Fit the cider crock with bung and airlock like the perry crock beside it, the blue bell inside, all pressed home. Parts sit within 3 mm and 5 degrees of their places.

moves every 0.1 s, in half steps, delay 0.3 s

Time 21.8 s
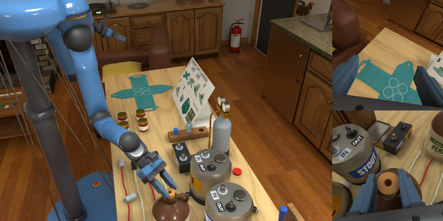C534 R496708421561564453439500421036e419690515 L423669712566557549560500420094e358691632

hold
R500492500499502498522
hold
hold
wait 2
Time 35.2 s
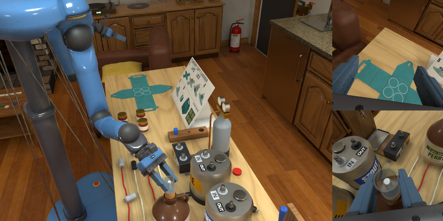C534 R497699421561562450436500423037e421690513 L423669713566557549560500420094e358691632

R504534498
hold
R502532499
R502520499
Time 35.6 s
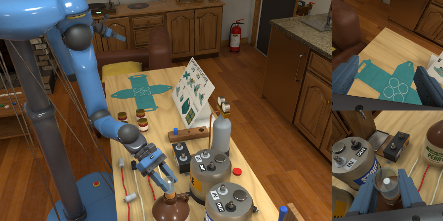C534 R496699421561560449437500423037e420690514 L422669713566557549560500420094e358690632

R502508499
R503498501
R503492501503500501500
hold
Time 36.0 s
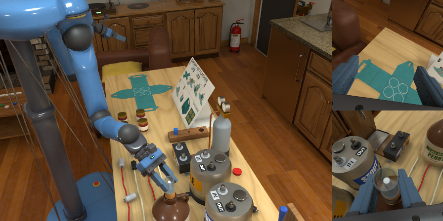C534 R496699421561561450437500423037e420690513 L423669713566557549560500420094e358691632

R502490499
hold
hold
R502490499499500498519
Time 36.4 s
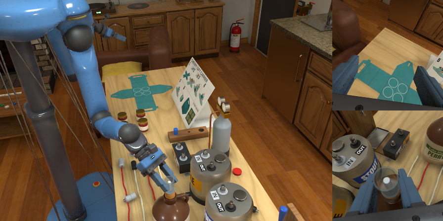C534 R496699421560563451437500423037e421690513 L423669712566557549560500420094e358691632

hold
hold
hold
hold
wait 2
